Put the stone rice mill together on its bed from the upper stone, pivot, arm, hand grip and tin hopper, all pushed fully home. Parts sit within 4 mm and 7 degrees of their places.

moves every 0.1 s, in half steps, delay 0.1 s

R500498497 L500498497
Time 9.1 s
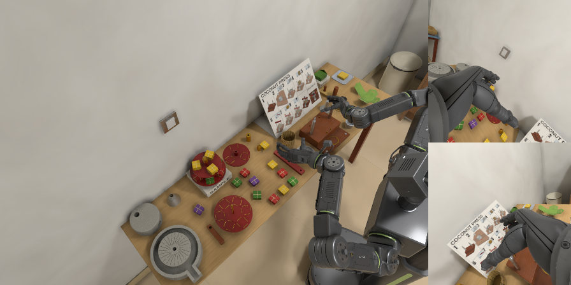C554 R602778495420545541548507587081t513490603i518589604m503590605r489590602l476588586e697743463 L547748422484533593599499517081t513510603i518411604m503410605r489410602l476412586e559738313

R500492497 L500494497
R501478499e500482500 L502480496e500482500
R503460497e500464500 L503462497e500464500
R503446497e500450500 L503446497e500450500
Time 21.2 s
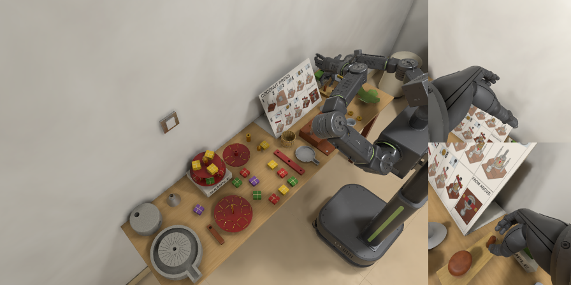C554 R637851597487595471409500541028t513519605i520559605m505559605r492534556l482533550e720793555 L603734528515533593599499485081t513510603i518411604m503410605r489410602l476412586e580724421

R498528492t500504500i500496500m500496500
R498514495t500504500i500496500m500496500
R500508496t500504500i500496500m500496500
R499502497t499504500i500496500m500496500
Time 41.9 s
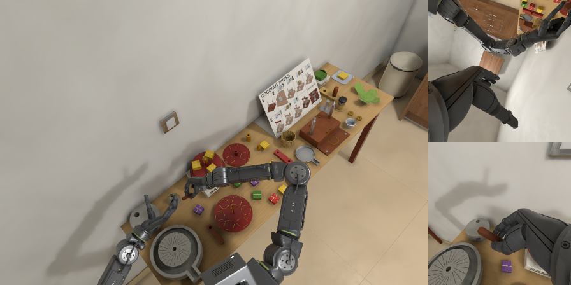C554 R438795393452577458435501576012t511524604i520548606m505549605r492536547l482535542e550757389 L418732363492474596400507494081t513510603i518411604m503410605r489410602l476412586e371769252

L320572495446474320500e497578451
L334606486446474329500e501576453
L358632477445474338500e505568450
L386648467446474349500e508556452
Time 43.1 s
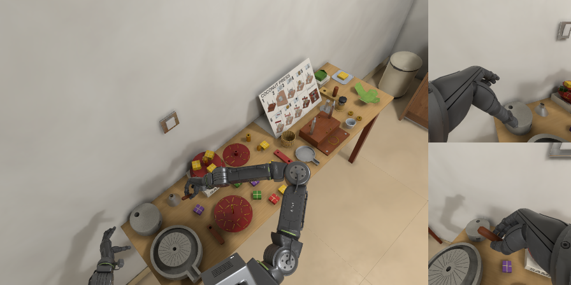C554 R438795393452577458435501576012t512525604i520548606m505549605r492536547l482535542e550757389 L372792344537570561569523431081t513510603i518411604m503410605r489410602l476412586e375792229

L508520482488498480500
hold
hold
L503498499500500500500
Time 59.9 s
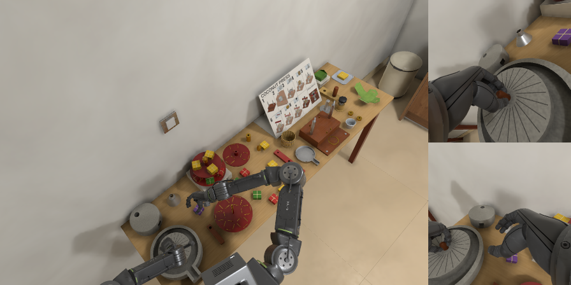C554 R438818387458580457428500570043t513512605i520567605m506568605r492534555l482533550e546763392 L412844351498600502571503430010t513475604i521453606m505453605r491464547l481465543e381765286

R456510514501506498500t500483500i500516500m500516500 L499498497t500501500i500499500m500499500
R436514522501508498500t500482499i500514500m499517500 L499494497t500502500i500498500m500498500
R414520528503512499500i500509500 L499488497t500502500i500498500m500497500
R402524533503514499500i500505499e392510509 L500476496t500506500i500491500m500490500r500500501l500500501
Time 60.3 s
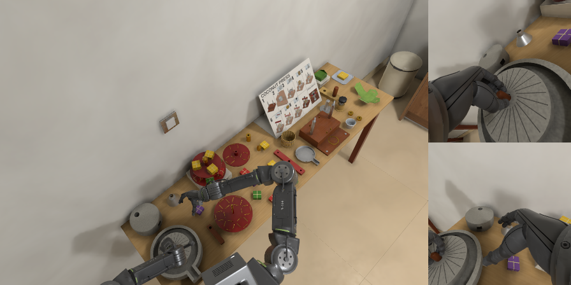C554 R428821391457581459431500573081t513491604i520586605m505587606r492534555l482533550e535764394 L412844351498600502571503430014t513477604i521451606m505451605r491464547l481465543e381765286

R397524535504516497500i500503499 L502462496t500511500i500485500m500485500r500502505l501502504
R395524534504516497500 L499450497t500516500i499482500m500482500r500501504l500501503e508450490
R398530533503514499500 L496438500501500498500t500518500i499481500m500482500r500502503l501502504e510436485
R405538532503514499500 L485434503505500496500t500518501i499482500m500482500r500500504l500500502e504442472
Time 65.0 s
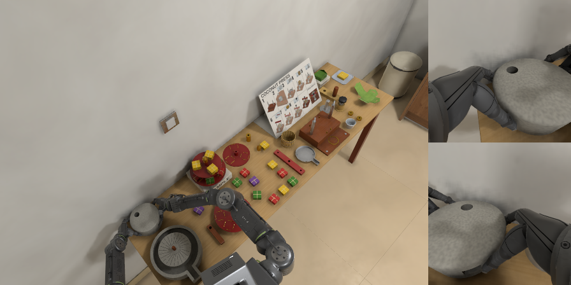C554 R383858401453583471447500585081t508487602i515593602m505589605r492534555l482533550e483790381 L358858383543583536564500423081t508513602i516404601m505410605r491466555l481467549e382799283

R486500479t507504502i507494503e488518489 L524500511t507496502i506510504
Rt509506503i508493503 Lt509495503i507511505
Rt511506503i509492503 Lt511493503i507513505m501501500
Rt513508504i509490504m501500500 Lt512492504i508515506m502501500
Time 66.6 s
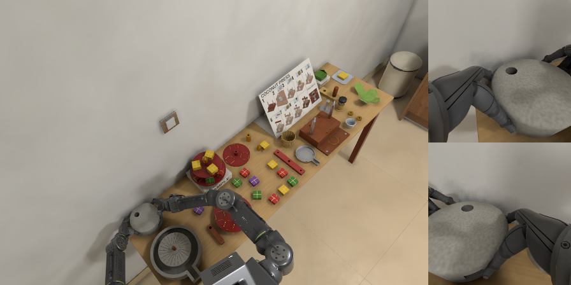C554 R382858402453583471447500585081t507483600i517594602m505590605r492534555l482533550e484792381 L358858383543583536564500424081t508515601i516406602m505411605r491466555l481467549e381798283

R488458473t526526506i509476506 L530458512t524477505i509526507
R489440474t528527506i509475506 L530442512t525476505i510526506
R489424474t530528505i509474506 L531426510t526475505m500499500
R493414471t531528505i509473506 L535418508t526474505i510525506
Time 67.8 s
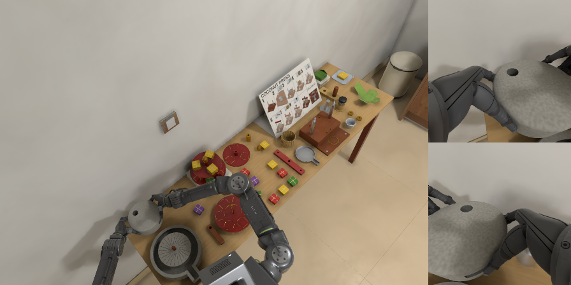C554 R392831393455583468442500582081t507486601i520594602m505590605r492534555l482533550e500775391 L368831372540583538569499428081t510514601i517408603m505411605r491466555l481467549e372773265

R546458420499484502500 L593460446503494499500t528468503
R549466420499484502500 L593468444503494499500t528467503i511530505
R550470418499484502500i508469506 L593472444503494499500
R551476419498486504500 L594478445503494499500i511530505
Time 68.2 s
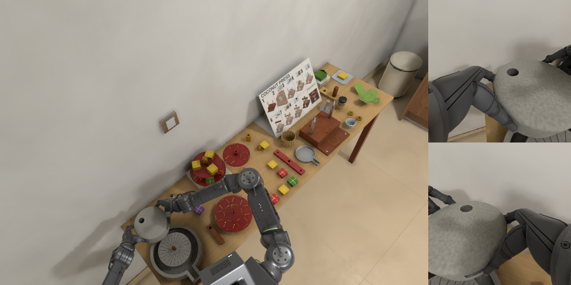C554 R403827382458584465436500577081t508486601i520594602m505590605r492534555l482533550e510773394 L380827360537583541574500433081t510515601i517409604m505411605r491466555l481467549e371772253

R551480419498486504500i508469506 L593482444501494498500i510530505
R550484422499484502500t531532503 L592486445501494498500t528466503
R547486423499484502500 L588488448501494498500i510531505
R544486428499486502500i508469506 L581488453502494501500
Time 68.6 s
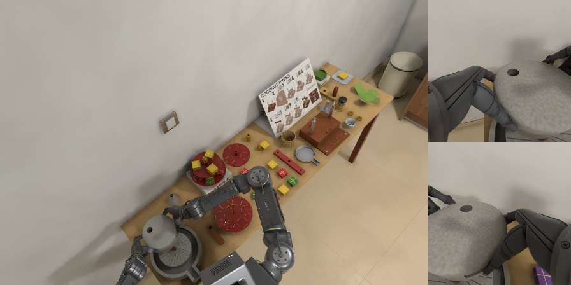C554 R413827372460583462431500573081t508486601i520593603m505590605r492534555l482533550e518775395 L392826349535583543578499438081t510515601i517409604m505411605r491466555l481467549e371775244

R539486433499488502500 L573490458503496499500
R531488439499490502500 L564490467503498499500t528467503
R523490449499490502500i508468506 L555490475503498499500t528467503i510531504
R515490456 L544490486t528467503i510532504
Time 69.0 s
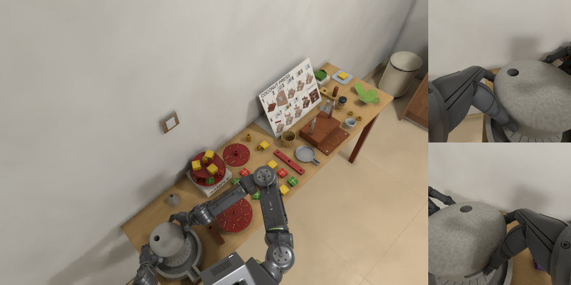C554 R421827365462583460428500569081t508486601i520593603m505590605r492534555l482533550e523776396 L400827340533583545581500441081t511515601i517410604m505411605r491466555l481467549e371777240

R508488465499492502500 L535488494502500501500t528467503
L527488501t528468503
Rt530532503 Lt528469503
R495488477i507468505 Li509533504
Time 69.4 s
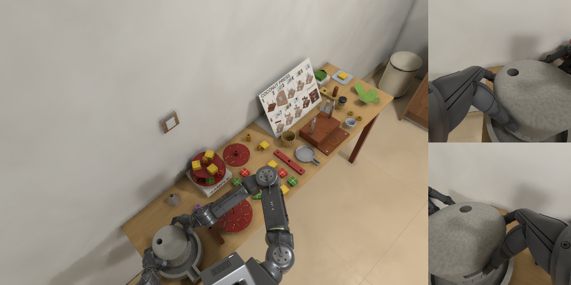C554 R423827363462583459427500568081t509486601i521592603m505590605r492534555l482533550e525776396 L402827338532583545582500443081t511515601i517410604m505411605r491466555l481467549e371778239

Rt530531503i506468505 L518488512503504499500t527470503
hold
Ri506468505
L518488510t527471503
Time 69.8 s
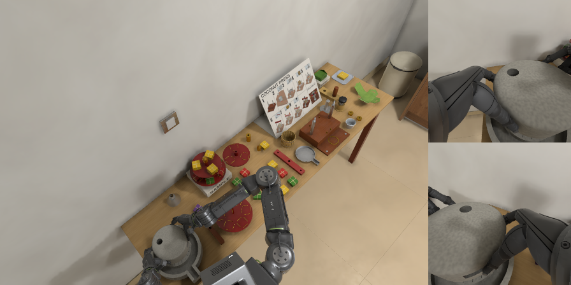C554 R423827363462583459427501568081t509486601i521592603m505590605r492534555l482533550e525776396 L402827338533583545582499442081t511515601i517410604m505411605r491466555l481467549e371778239

R495490477t530530503 L518492510t526471503i509534504
R496494477501496503500 L518496508t526472503
R498498478 L518498510
R497500480 L519500511t526473504
R497500480t529530503i505468505 L518500510t526474504
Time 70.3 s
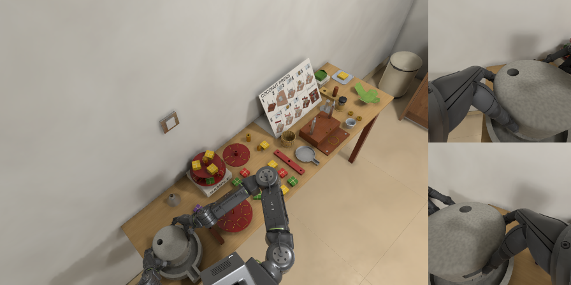C554 R423829363462583460427500568081t510486601i521592603m505590605r492534555l482533550e525778396 L403828338533583545582499442081t511515601i518410604m505411605r491466555l481467549e371779240

R495500479t529529503 L518500510t525474504i509533504
R495500479 L516500509t525474504
R494500481 L516500509t524474504
R494500481 L518500510
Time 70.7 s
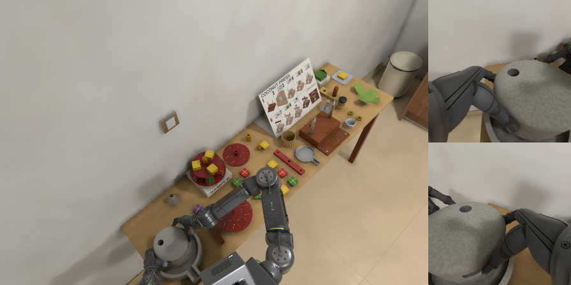C554 R423831363462583460427500568081t510485601i521592603m505590605r492534555l482533550e525779396 L403831338533583545582499442081t512516601i518411604m505411605r491466555l481467549e371780240

R493500480 L518500510t523474504
R495500479t528528503i505468505 L518500510
R495500479 L517500507
R495500479 L517500507
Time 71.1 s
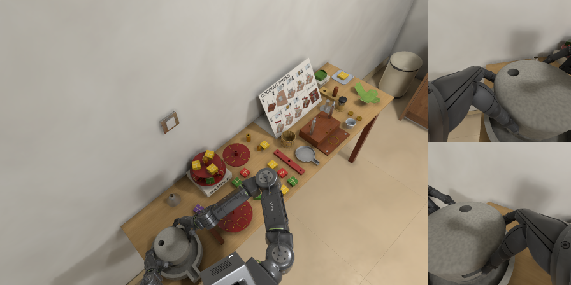C554 R423834363462583460427500568081t511485601i521591603m505590605r492534555l482533550e525781396 L403833338532583545582499442081t512516601i518411604m505411605r491466555l481467549e371782240

R493500480t527528503 L516500509
R493500480 L518500510
R493500480i504468505 L518502510
R495498479t527527503 L518500510t523475504
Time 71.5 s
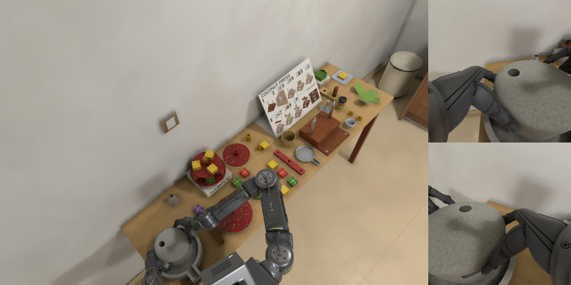C554 R423836364462583460427500568081t511485601i521591604m505590605r492534555l482533550e525783395 L403836338532583545582499442081t512516601i519411604m505411605r491466555l481467549e371783240

R495500479 L516500509
R495500477 L518500510
R495500477t526526504 L518500508t524476504
R494500478 L518500508
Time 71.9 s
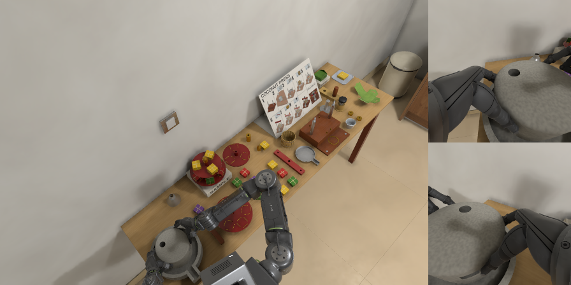C554 R423838364462583460427500569081t511484601i520589604m505590605r492534555l482533550e525784395 L402838338532583545582499442081t511516601i519411604m505411605r491466555l481467549e371784241

R495504479t525525504i504470504 L518500508
R504496497500500500500 L504496497500500500500t524477504
Rt523526504 Lt523477504
Rt521525504
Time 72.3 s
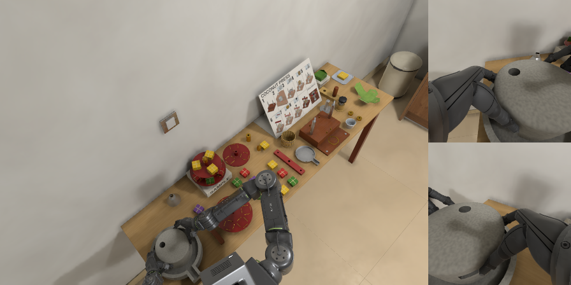C554 R424839365462583460427500568081t516484601i523587605m505590605r492534555l482533550e526785395 L401839337533583544582498443081t515517601i524412605m505411605r491466555l481467549e372785240

Rt518525504i501473503 Lt518477504
Rt517525504 Lt517478504i501530503
R500494488t516525504i501474503 Lt516478504i500529503
R502494492t515525505i500475503 L511492501t515478504
R506494497t514525505i500476503 L508492498t514479505i500528503
R510494499496500498500t513525505 L503492495501506498500t513479505i499528503
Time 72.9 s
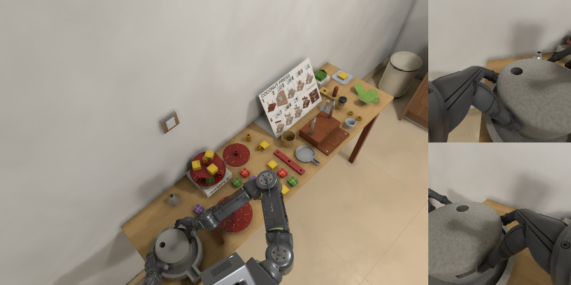C554 R424839365462583460427499568081t518485602i524586605m505590605r492534555l482533550e526785395 L401839337532584544582499443081t517517601i525414605m505411605r491466555l481467549e372785239

R512498500490502492500t511523504i499478502 L498494495496510495500t511480504i499526503
R511500492485504485500t509521503i499481502 L496496500491518491500t509482504i499524503
R508502482481508480500t507518503i499484502 L500498509485526485500t507484503
R508502473483516481500t506515502i499487502 L502500517485532482500t506487502i498519502
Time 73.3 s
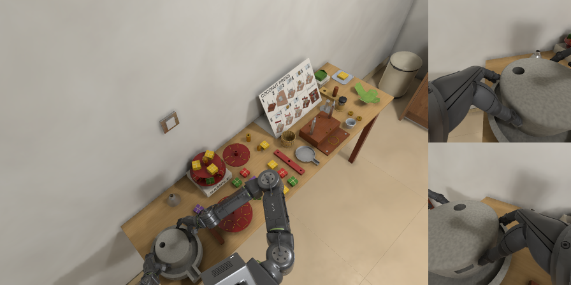C554 R426839366465583456429507570078t519495605i524581607m505590605r492534555l482533550e526782396 L400839336538584539578494438081t521510604i525418607m505411605r491466555l481467549e372782237

R511504467485524485500t506512502i498487502e473496499 L506502522486534481500t504488502i498517502
R513504464491532491500t507508501i498486502e478510499 L504502525488538484500t503490502i499515502e497464544
R515504460496536495500t508505501i498486503e476520498 L502500529490542490500t502491502i501514502
R515502460496538498500t510502500i497485503e470522497 L502500530494544494500t501492502i503512502
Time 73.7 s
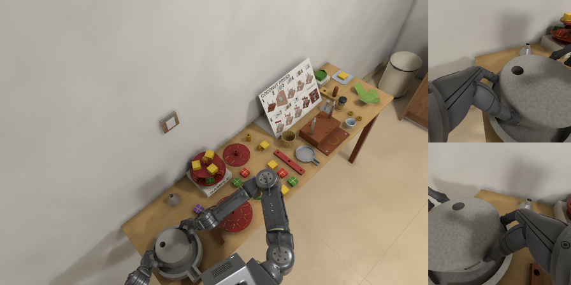C554 R428839362465583456442517580075t512500606i522587605m505590605r492534555l482533550e524783395 L398839338552582523563481425080t519507604i519419607m505410605r491466555l481467549e371776242

R514500462497540501500t511499500 L501500532497546496500t500494501i505509501
R511500463499538502500t512497499i499486503 L503500531501544498500t499495501i506506501
R507498463499538502500t511496499 L510498528501538498500i507502500
R498496467499530502500t510496499i501485504 L521498523501528498500t499497501i508497500
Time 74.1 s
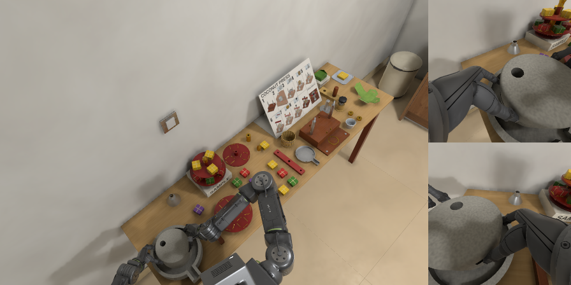C554 R430840357455582466464518591080t513497605i519589604m505590605r492534555l482533550e518787395 L395839343557582508543479412074t516504605i516425608m505410605r491466556l481467549e371775248

R489496471497520501500t510496499e442500489 L533498518501520498500t499497500i510494499
R480496478498510499500t510497499e449486493 L540498515t500497500i511496499
R475496479498502499500t511498499e455478494 L541498509501504498500t505496501i510501500
R474498486497490501500i505482505e477484496 L540500502501496498500t509496502
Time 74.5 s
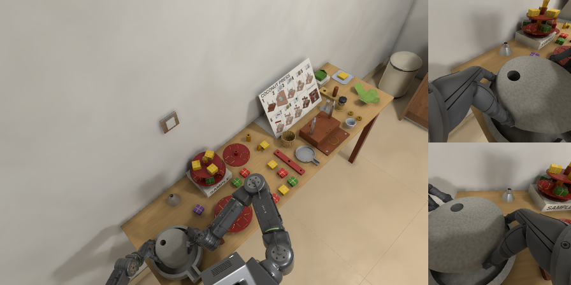C554 R429839355451583473476518596081t510490603i515591603m505590605r492534555l482533550e510786393 L397839346557582503535479409081t505507603i517410604m505410605r491466555l481467549e371775252

R476498494497476501500t515501500i507482505e501484503 L539500496501488498500t514496502
R476500503497464501500i510480506 L537502491500478500500t517495503
R477498505497456501500t516505501i511479506 L538502484501470498500t519495503i511512504
R476498507496450503500t514508503i513479506 L540502481501464498500t524495503i511514505
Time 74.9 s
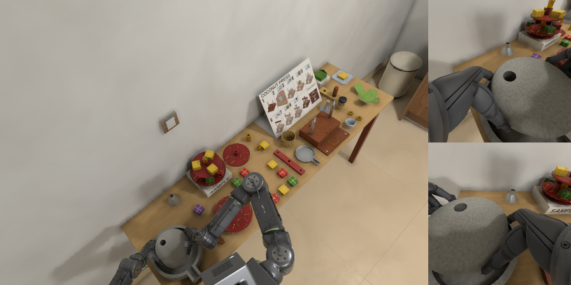C554 R427840356455583468466518592081t512483600i511592602m503590605r492534555l482533550e513783394 L399839345556582510546479414081t499510601i517404601m505409605r491466555l481467549e371773250

R473496508496446503500t513511504i513478506m502500500 L540500481501460498500t527495503i511516505e499506490
R472496505496446503500t514513504i514477505e519488503 L541500484501460498500t529496503i511518506m500503501
R473496503496446503500t516515505i515476506e502480501 L542500486501458498500t531496502i511521507m500504501
R472498501496446503500t517516505i516476506m501500500e491478500 L542500489501458498500t532496501i511523507m501505501e499528513
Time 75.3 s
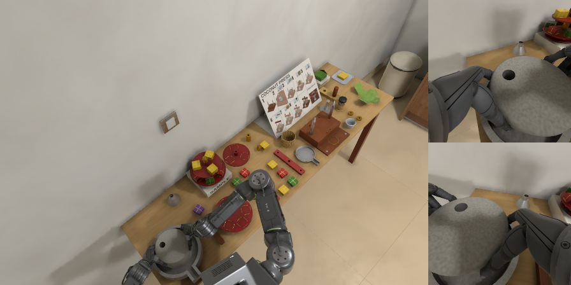C554 R425840360465583456443518580081t512482600i511592602m503590605r492534555l482533550e519781395 L402839341552582524567479429081t501511601i519402600m505407605r491466555l481467549e371775246

R470496500497446501500t517517505i517474506 L543498492501458498500t532494501i510526507m501506501
R470496497497446501500t515518505i517473506 L544496495503460499500t529493501i508528508
R469496494497446501500t515519506i517472506 L543496496503460499500t521490502i507530508m501507501
R469496490497452501500i518472506 L541496500502462496500t522489503i507532508
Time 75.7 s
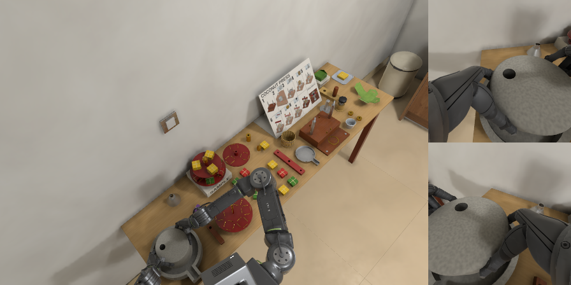C554 R422840363479583448422518560081t512482600i511592602m502591605r492534555l482533550e518775395 L405840338542582538585480451081t509518600i520401600m505408605r491466555l481467549e371779247

R473496487497458501500i518471506 L540496502502466496500t517488504i506534509m501508502
R480496487497468501500i518470506 L535496503501476498500t519488504i506536509
R489496487497478501500t515520506i516470505m502499500 L526496503501488498500t515488505i505538509
R498496495t515521506i515470505 L518496496t517487504m501508501
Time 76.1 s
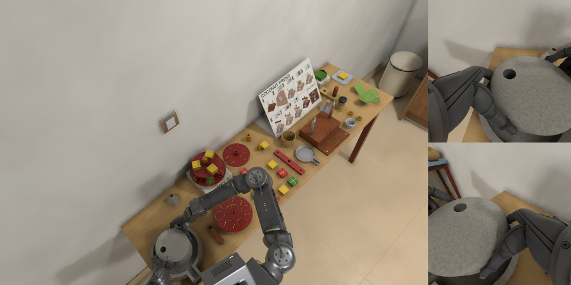C554 R419840365490583444411518543081t512481600i514591603m503590605r492534555l482533550e515775395 L408839337532582547594480471081t509518599i521402601m505409605r491466555l481467549e371782252

R509496505t514522507m502500500 L510496485t514486505e500490491
R511494508t512522506 L506496481t513486505i505536507m500507501e500490479
R514492508 L508494482
R512494502t507517504i503473503 L510496485t508487504i501533505m500497500
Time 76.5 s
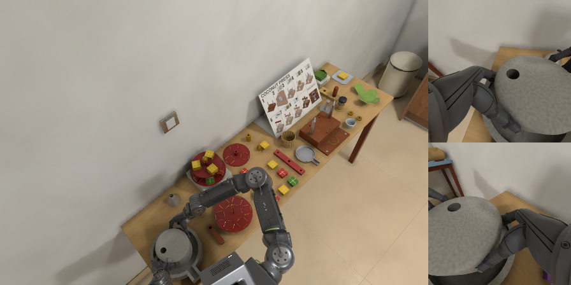C554 R420840368492582444410518540081t518489603i527586605m505590605r492534555l482533550e516775395 L407839334532582548594480472081t516515601i525409604m506416606r491466555l481467549e371781248

Rt505514503i501476503 Lt505490503i499530504m500494499
Rt504511502i499478503 Lt502492502i498529504
Rt502508502i497480503 Lt501494501i497528504
Rt501507501i497481502 Lt500495501i496527504
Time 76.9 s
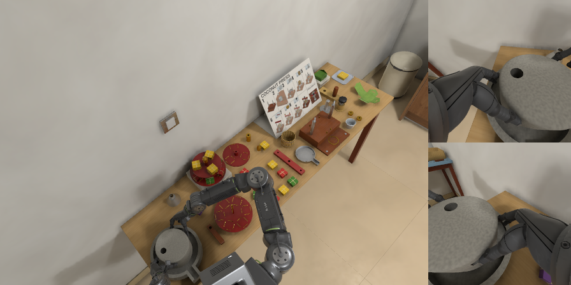C554 R420840370492582444410518540079t519495605i530583606m505590605r492534555l482533550e517776395 L407839332532582548594480472081t519510603i526413605m506411605r491466555l481467549e371781247

Rt500506501i496483502 Lt500496500
Rt499505501i496484502 Lt500497500i497525503
Rt499503500i496485502 L515498501t500498500i498523503
Rt499501500i497487502 Li498522503
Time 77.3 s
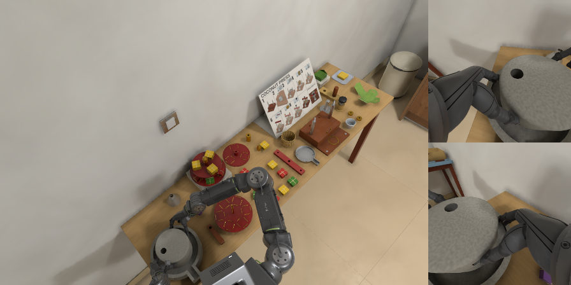C554 R420839369492582444410518539078t516496605i526583606m505590605r492534555l482533550e517776395 L407839332532582548594480472081t516507603i523416606m506411605r491466555l481467549e371781247

Rt499500500i497488502 Li498521503
Rt499498500i498489502 Li498520503
Rt499497499i498491502 Li498519503
Rt498496499i498492502 Lt500500499i499518503
Rt498496499i497492502 Li499517502
Rt498496499i497493502 Li500516502
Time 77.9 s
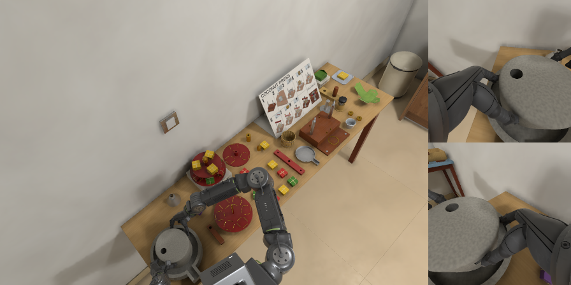C554 R420839369492582444410518539081t514492604i523584606m505590605r492534555l482533550e517776395 L407839332532582548594480471081t516507603i520416606m506411605r491466555l481467549e371781247

Ri497495501 Lt498502501i500514502
Ri498496501 Lt497503501i500511502
Ri499498500 Li501509501
Ri500499500 Li501507501
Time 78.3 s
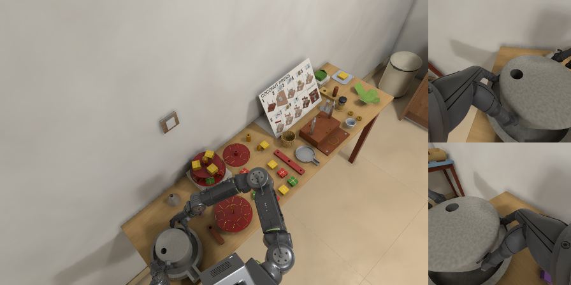C554 R420839369492582444410518539081t512489603i518582606m505590605r492534555l482533550e517776395 L407839332532582548594480471081t514510603i519418606m506411605r491466555l481467549e371781247

Ri501501500 Li502505501
Ri502502499 Li502504500
R505494498t500504501i502499499m500495500 L510496503i502502500
R506484501500502500500t500510501i502493499m500489500 L505486503501506498500i503501500
